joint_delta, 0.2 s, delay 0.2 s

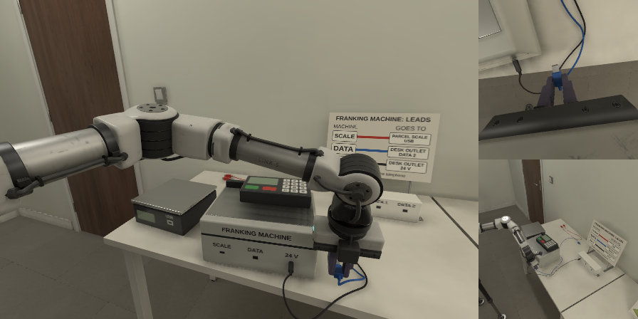R joints 26 96 102 86 -84 -79 -98, 510 -544 99, 21 -6 -98, -25 -97 1, 16. Torso joints 625. Base. Camera 132 -354 455, 96 2 -30, 1 -100 -2

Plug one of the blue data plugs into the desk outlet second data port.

R500500500499500500501484 B513485500
